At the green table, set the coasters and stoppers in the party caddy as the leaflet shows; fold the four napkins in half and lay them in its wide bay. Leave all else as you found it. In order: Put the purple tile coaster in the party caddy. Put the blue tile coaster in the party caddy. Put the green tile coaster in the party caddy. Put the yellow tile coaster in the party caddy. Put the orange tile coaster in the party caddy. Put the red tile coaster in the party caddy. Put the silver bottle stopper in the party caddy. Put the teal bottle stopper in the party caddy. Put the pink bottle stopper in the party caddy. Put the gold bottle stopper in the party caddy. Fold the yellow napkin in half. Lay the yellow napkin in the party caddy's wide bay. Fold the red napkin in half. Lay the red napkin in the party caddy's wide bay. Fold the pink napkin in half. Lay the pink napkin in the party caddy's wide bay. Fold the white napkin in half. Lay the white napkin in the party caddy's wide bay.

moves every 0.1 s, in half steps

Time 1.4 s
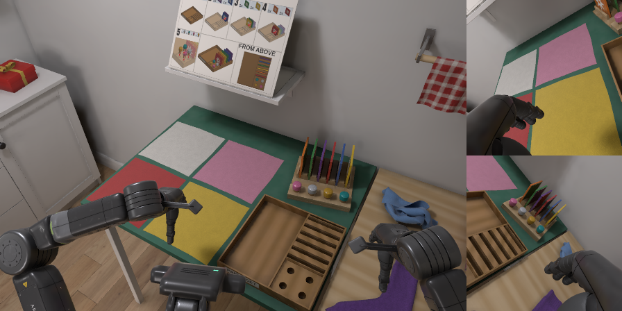C543 R572679356500600500515500599096t515488623i521606624m504606625r487607622l472604602e592673270 L457691396500600500485500401096t515512623i521394624m504394625r487393622l472396602e380673364

R498498499 L498498499
B501503498
B505509493
B511519486
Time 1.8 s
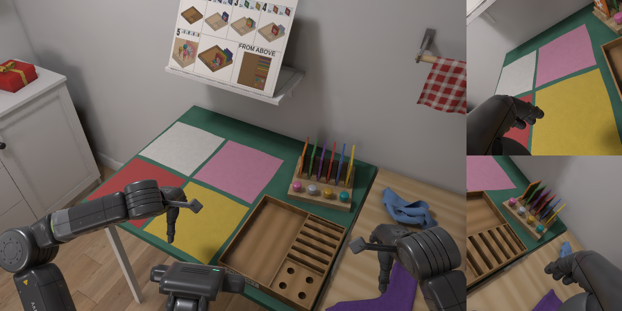C543 R572679356500600500516500599096t515488623i521606624m504606625r487607622l472604602e591672270 L457691397499600500483500401096t515512623i521394624m504394625r487393622l472396602e379673366

R493496501 B517529479
B522538473
B527545467
B530551463
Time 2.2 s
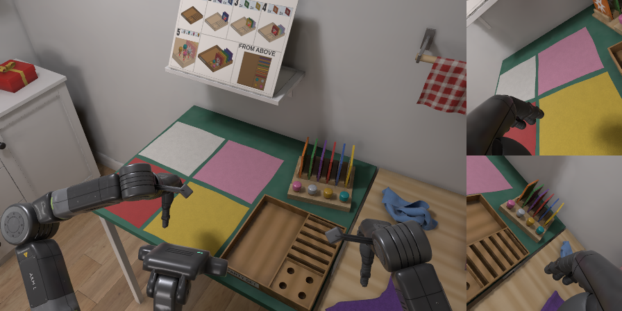C543 R564679360500600500525500597096t515488623i521606624m504606625r487607622l472604602e577672272 L453691411500600500475500403096t515512623i521394624m504394625r487393622l472396602e374673383

B533555459
B535557457
B536559456
L499498497 B536559456
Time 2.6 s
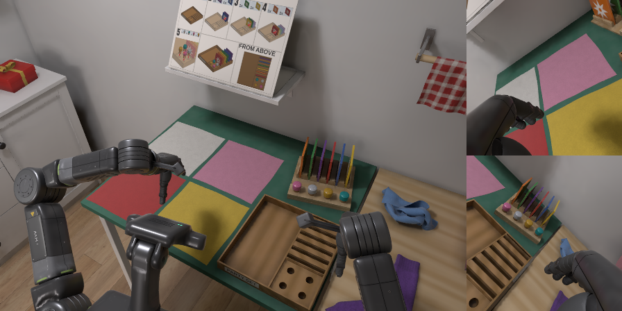C543 R554679366500600500537500593096t515488623i521606624m504606625r487607622l472604602e556672276 L450691430500600500463500407096t515512623i521394624m504394625r487393622l472396602e369673412

B534557458
B532554460
B529549463
B525542468
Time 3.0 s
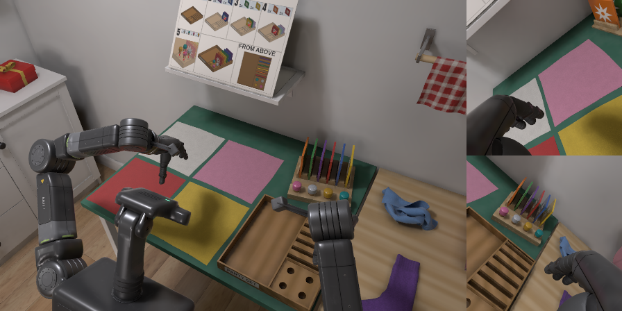C543 R545679372500600500547500588096t515488623i521606624m504606625r487607622l472604602e537673283 L449691448500600500453500412096t515512623i521394624m504394625r487393622l472396602e366673440

B520534475
B515527481
B510518487
hold
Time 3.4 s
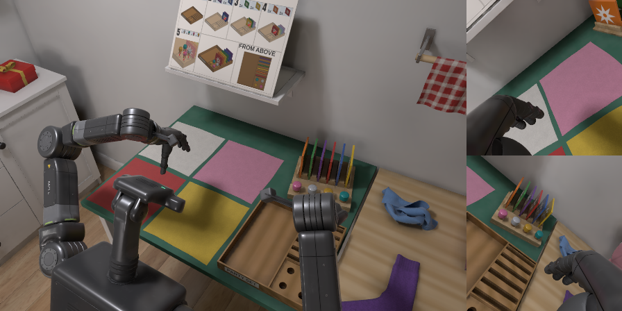C543 R541679375500600500552500586096t515488623i521606624m504606625r487607622l472604602e527673287 L449691456500600500448500414096t515512623i521394624m504394625r487393622l472396602e367673455

hold
hold
hold
hold
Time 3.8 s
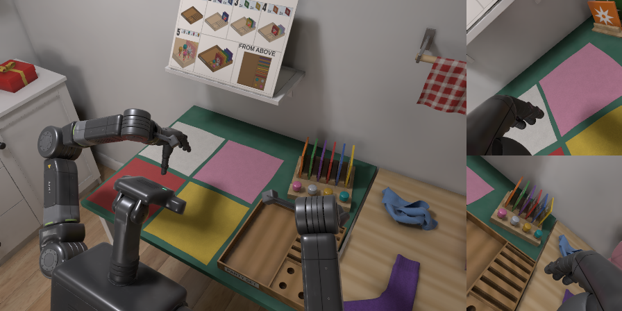C543 R542679374500600500552500586096t515488623i521606624m504606625r487607622l472604602e527673287 L450691455500600500448500414096t515512623i521394624m504394625r487393622l472396602e367673455

hold
hold
hold
hold
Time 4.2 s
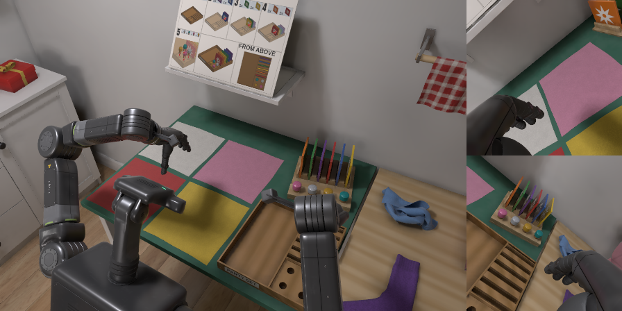C543 R542679375500600500552500586096t515488623i521606624m504606625r487607622l472604602e527672287 L450691455500600500448500414096t515512623i521394624m504394625r487393622l472396602e367673455

R495486496e499490497 L495486496e508504506
R494470493501500498500e494470493 L494470495503500499500e515500509
R493452492503500499500e491448487 L494452493e517488506
R493442492503500499500e488434488 L494442493e517478501
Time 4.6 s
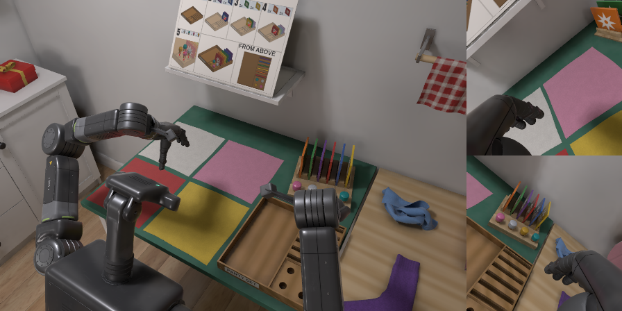C543 R541672373500600501551499586096t515488623i521606624m504606625r487607622l472604602e526667285 L449684454500600501448501414096t515512623i521394624m504394625r487393622l472396602e369672456

R495440496e488428492 L495438496e516474499
R497448501e490432493 L497448501500500500500e512474497
R498454504e492436494 L498456504e505472494
R499458502e492440494 L499460502e505472494
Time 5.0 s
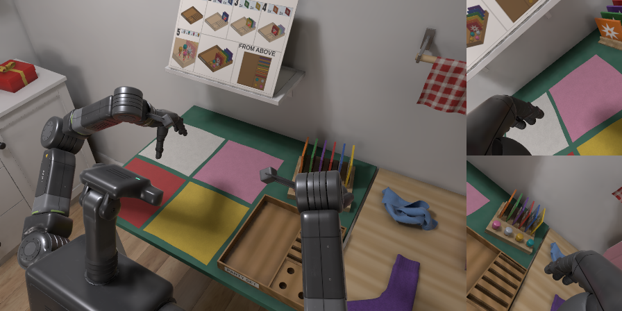C543 R541662373500600501551499586096t515488623i521606624m504606625r487607622l472604602e523653283 L449673454500600501448501414096t515512623i521394624m504394625r487393622l472396602e371666455

R499458502e493442492 L497460501e506474492
R499458502e494442495 L499460502e508474493
R499462502500500500500e495444496 L499464502e508478493
R500466504e496446498 L500468504e510484493
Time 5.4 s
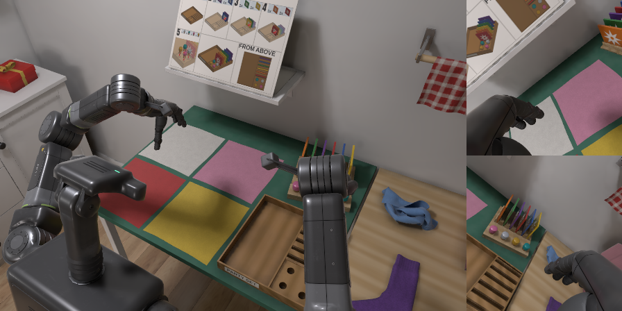C543 R541654374500600501551499586096t515488623i521606624m504606625r487607622l472604602e522641282 L449665454500600501448501414096t515512623i521394624m504394625r487393622l472396602e373660453

R500476504497500501500e499450497 L500478504497500501500e511490496
R500490504e502470501 L500492504e515508501
R500498504 L501500503e512516503
L499504502
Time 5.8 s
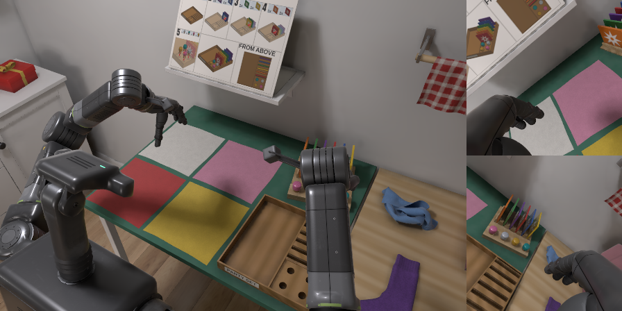C543 R542652375500600499551501586096t515488623i521606624m504606625r487607622l472604602e522634282 L450664455500600500448499414096t515512623i521394624m504394625r487393622l472396602e375661453

hold
hold
hold
R497496496502502501500
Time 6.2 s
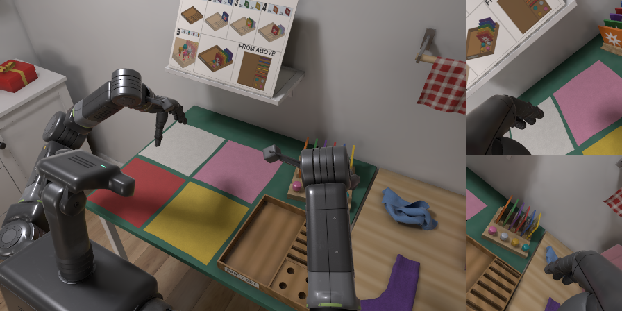C543 R542652375500600500551500586096t515488623i521606624m504606625r487607622l472604602e522634282 L450664455500600500448500414096t515512623i521394624m504394625r487393622l472396602e376661453

R507498494504506502500
R521500488508510506500
R535500481515516511500
R549504476520524514500
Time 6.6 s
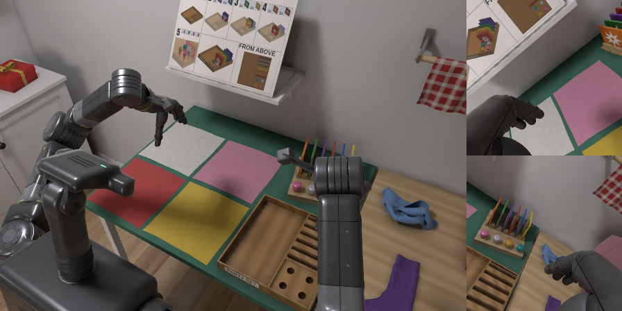C543 R546652373495600506557498582096t515488623i521606624m504606625r487607622l472604602e524638280 L450664455500600500448500414096t515512623i521394624m504394625r487393622l472396602e376661453

R562510472523530517500e515548472
R571518471527534524500e518558471
R577528472529536527500e523570475
R582542477531538532500e527584480
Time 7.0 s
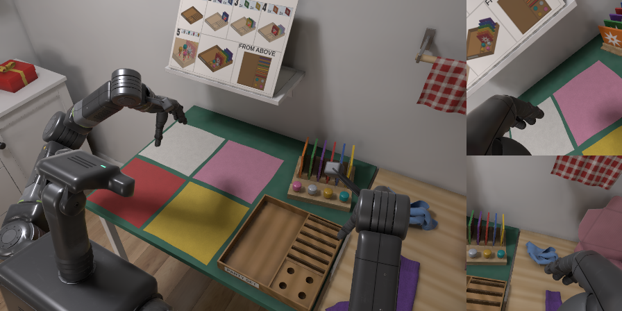C543 R562658368481594530578495563096t515488623i521606624m504606625r487607622l472604602e528650274 L450664455500600500448500414096t515512623i521394624m504394625r487393622l472396602e375661453

R582556485533538538500e530594488
R580568500532538539500e531598499
R573580519530536540500e534602516
R563590541527532541500e539604534
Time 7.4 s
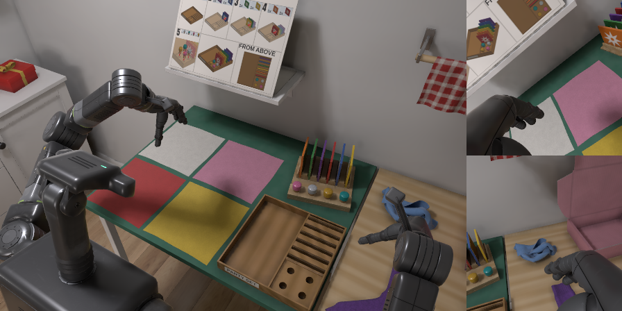C543 R579672370467576557591509540096t515488623i521606624m504606625r487607622l472604602e534671274 L450664455500600500448500414096t515512623i521394624m504394625r487393622l472396602e375661453

R549596565522530541500e539602554
R530602591515526538500e536594570
R509596613507520528500e533582586
R489588632500516518500e529568602
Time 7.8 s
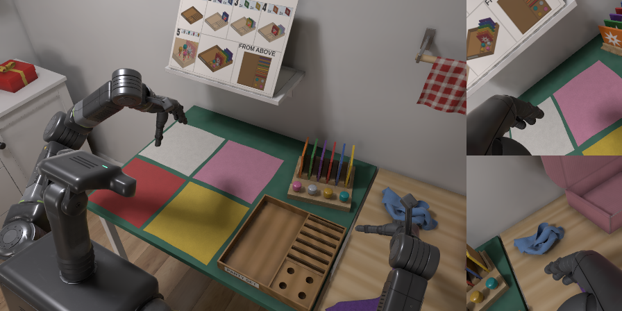C543 R584693391461561569592529527096t515488623i521606624m504606625r487607622l472604602e542690288 L450664455500600500448500414096t515512623i521394624m504394625r487393622l472396602e375661453

R470574645494512508500e525550616
R454552651489510499500e518530621
R442528643487508490500e512512620
R435506633489508481500e506496615
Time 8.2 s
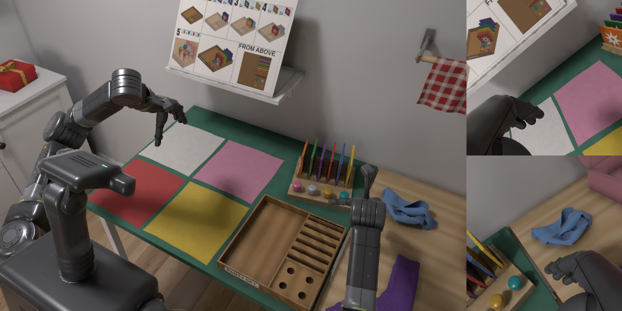C543 R575703421466566567594529519096t515488623i521606624m504606625r487607622l472604602e546698312 L450664455500600500448500414096t515512623i521394624m504394625r487393622l472396602e375661453

R437490614491508478500e501482606
R442476596492510479500e496470593
R448470577492512479500e493462581
R457466559494514480500e491460566
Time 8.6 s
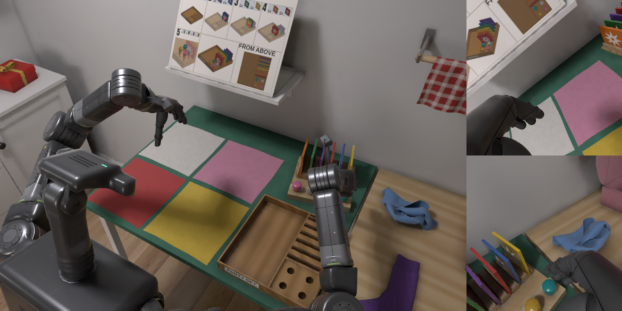C543 R564699441482574565598515510096t515488623i521606624m504606625r487607622l472604602e545692332 L450664455500600500448500414096t515512623i521394624m504394625r487393622l472396602e375661453

R464466543496514480500e492460556
R472466531497514483500e490462544
R481468522498512486500e490468535
R486472516500510487500e492474527
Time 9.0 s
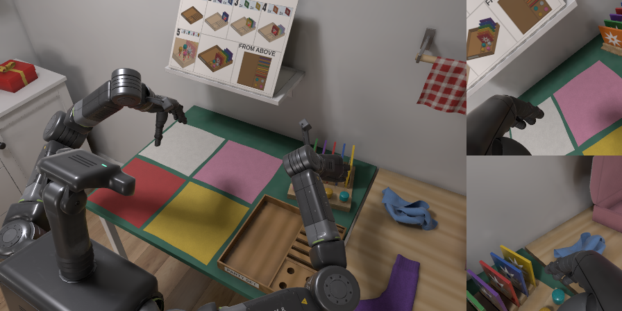C543 R560693447497577564600504500096t515488623i521606624m504606625r487607622l472604602e543684341 L450664455500600500448500414096t515512623i521394624m504394625r487393622l472396602e375661453

R489480508500508491500e494482517
R494488504500504496500e497488512
R496492500
hold
hold
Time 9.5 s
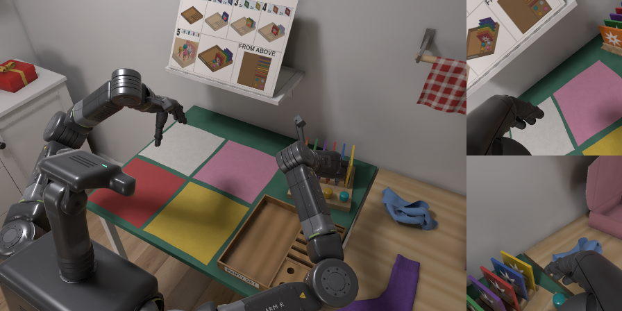C543 R559691448501577564600500498096t515488623i521606624m504606625r487607622l472604602e543681343 L450664455500600500448500414096t515512623i521394624m504394625r487393622l472396602e376661453

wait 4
R496494498
hold
hold
hold
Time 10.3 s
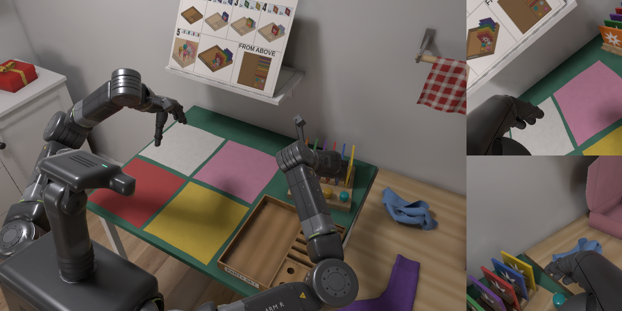C543 R559691448501577564600500498096t515488623i521606624m504606625r487607622l472604602e543681343 L450664455500600500448500414096t515512623i521394624m504394625r487393622l472396602e376661453

R497498501501502498500m500499500
R499500502t500502501i500498501m500498500r500498500l500499501
R498502504t500506502i500497501
R500502504502504501500t500502501i500498501m500498500
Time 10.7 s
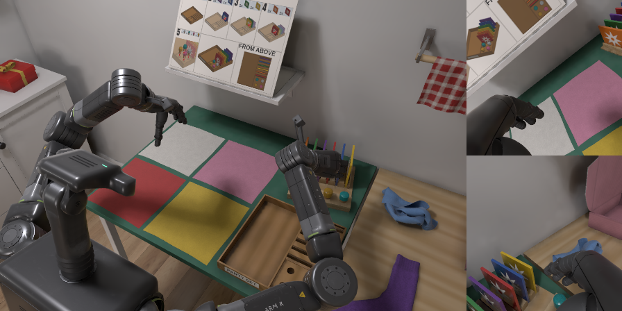C543 R559691449502577564600500497096t515491624i521604625m504605625r488605622l472603603e543681344 L450664455500600500448500414096t515512623i521394624m504394625r487393622l472396602e376661453

R501504507503506499500t500505501i500496501m500498500r500497500l500498501
R502506510503506499500t500515503i500491502m500495500r500494500l500496502
R503508512503506499500t500503500i500498500r500496500l500498501
R502508514503508499500t500501499m500495500r500495500l500498501
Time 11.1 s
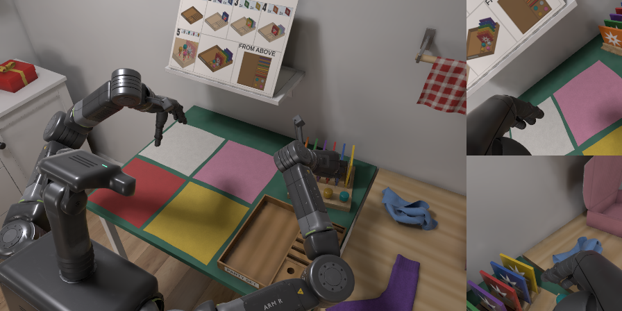C543 R560693451505575566600500492083t515499625i521594628m504600625r488600622l472600604e542682346 L450664455500600500448500414096t515512623i521394624m504394625r487393622l472396602e376661453

R501508512501508498500i500506498m500496500l500501500
R501508512500506500500i500502498m500495500r500495500l500499501
R503506512502506501500t500499499i500498498m500495500r500496500l501495503
R503506512503506499500t500501499i500496498m500495500r500495500l501492504
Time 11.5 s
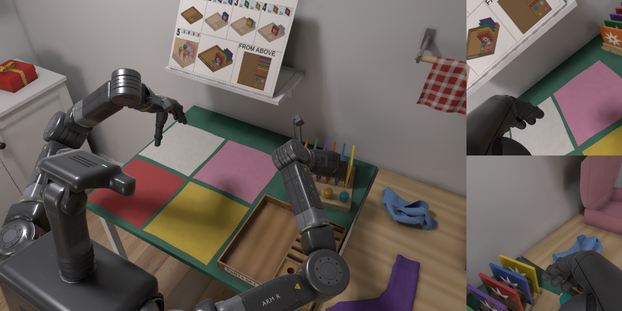C543 R561695454508575566599500487082t515497624i521593626m504594625r488594622l472597606e540683350 L450664455500600500448500414096t515512623i521394624m504394625r487393622l472396602e376661453

R501508512503508499500t500504500i500499499m500496500r500496500l500497501
R501508512503508499500t500505500i500496500m500495500r500495500l500497501
R501506512503508499500t500505500i500495500m500496500r500496500l500497501
R504506511503506499500t500504500m500495500r500495500l500495501
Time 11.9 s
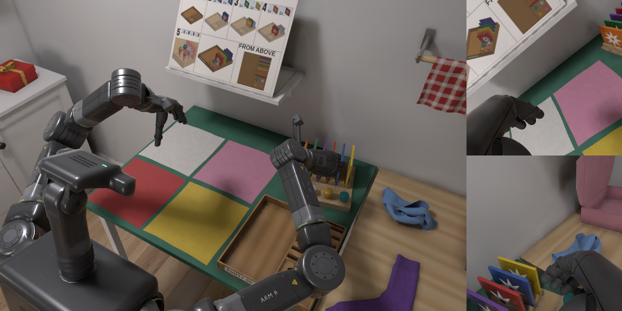C543 R562697457513574567598500482071t515503624i521588625m504588625r488589622l473589609e539684353 L450664455500600500448500414096t515512623i521394624m504394625r487393622l472396602e376661453

R501508512503506499500t500504500i500495500m500496500r500496500
R503508512503508499500t500504500i500495500m500495500r500495500l499498500
R502508514503508499500t500504500i500495500m500496500r500496500l499501499
R503508512503506499500t500504500i500495500m500495500r500495500l499503498
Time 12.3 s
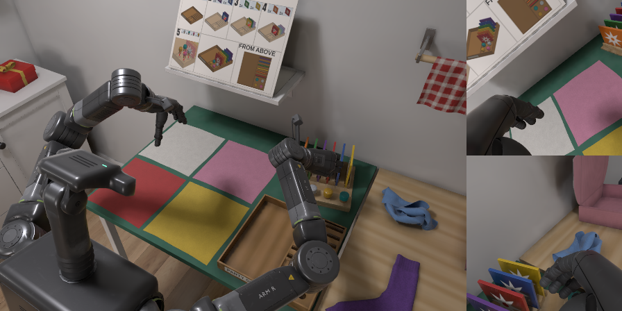C543 R563700460516572567597500477060t515507624i521583625m504583625r488583622l473582611e537685356 L450664455500600500448500414096t515512623i521394624m504394625r487393622l472396602e376661453

R501508512501506498500t500505500i500496500m500496500r500496500l499503498
R501508512501508498500t500505500i500495500m500495500r500495500l499508498
R501506512503508499500t500505500i500496500m500496500
R504506511502506501500t500505500i500495500m500495500r500495500
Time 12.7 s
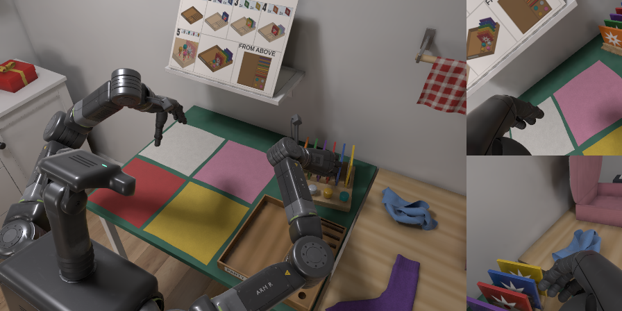C543 R564702463520572567596499472049t515513624i521577625m504577625r488578622l473589609e535686360 L450664455500600500448500414096t515512623i521394624m504394625r487393622l472396602e376661453

R503506512502506501500t500505500i500496500m500496500
R503506512503506499500t500505500i500495500m500495500r500495500
R501508512503506499500t500504500m500496500r500496500
R501508512t500504500i500495500m500495500r500495500
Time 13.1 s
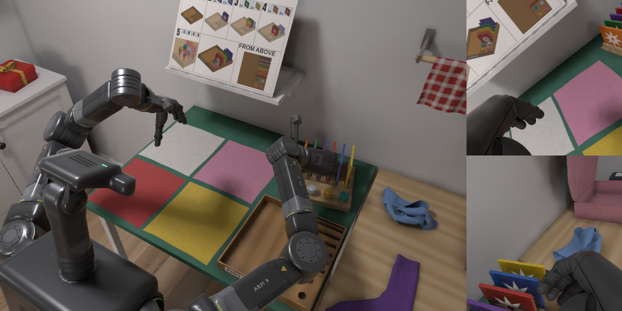C543 R565704465522571567595500468038t515519624i521572625m504572625r488572622l472590609e533687363 L450664455500600500448500414096t515512623i521394624m504394625r487393622l472396602e376661453

R504508511t500504500e490496517
R502508510501502498500t500504500i500495500m500496500r500496500
R503508508t500504500r500497500
R502510510t500504500i500496500m500496500r500496500
